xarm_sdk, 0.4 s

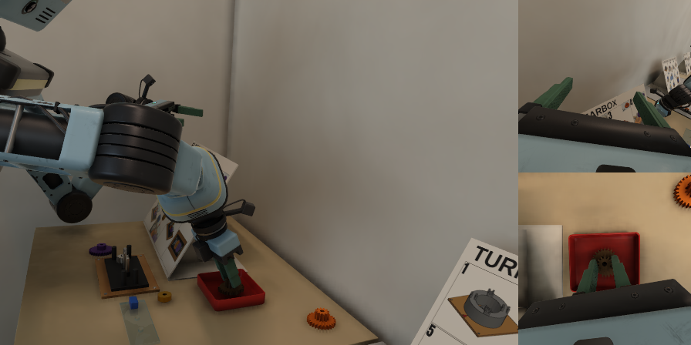R 571 -84 40, 39 13 -91, 33 -94 0, 26. L 516 264 348, 84 -53 -6, -54 -82 -18, 110. Base. Camera 367 -894 428, 29 94 -19, 96 -28 7
right.set_servo_cartesian([570.5, -83.6, 40.0, 179.8, -24.3, 19.5])
right.set_gripper_position(199)
left.set_servo_cartesian([515.5, 264.0, 348.2, -108.9, -79.1, -103.8])
left.set_gripper_position(850)
base.move(0.0, 0.0, 0.0)

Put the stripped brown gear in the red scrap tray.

right.set_servo_cartesian([570.3, -83.8, 29.1, 179.9, -24.2, 19.5])
right.set_gripper_position(152)
left.set_servo_cartesian([515.6, 264.3, 348.0, -108.9, -79.1, -103.8])
base.move(-0.1, 0.0, 0.0)
